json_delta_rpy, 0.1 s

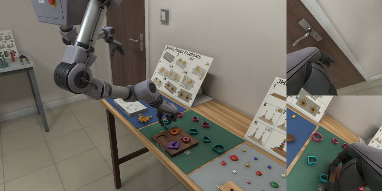R 216 -332 48, 0 -1 -100, 88 -47 0, 12, tips 15 27 124, 22 64 125, 5 44 74, -11 40 65, -27 38 59. L 593 425 159, 0 0 -100, -100 0 0, 96, tips 15 12 123, 26 -105 124, 5 -106 125, -16 -106 122, -40 -102 103. Base. Camera -482 -837 614, 66 61 -44, 67 -74 -3

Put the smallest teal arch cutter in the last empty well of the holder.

{"right": {"position": {"x": 0.2, "y": -0.2, "z": 0.8}, "rotation": {"roll": -0.3, "pitch": 0.2, "yaw": 0.6}, "grip": 0.09, "thumb": {"thumb_x": 0.0, "thumb_y": 1.1, "thumb_z": 0.3}, "middle": {"middle_x": 0.0, "middle_y": -0.5, "middle_z": -1.4}, "ring": {"ring_x": 0.0, "ring_y": 0.0, "ring_z": -1.0}, "little": {"little_x": 0.0, "little_y": 0.0, "little_z": -1.9}}}
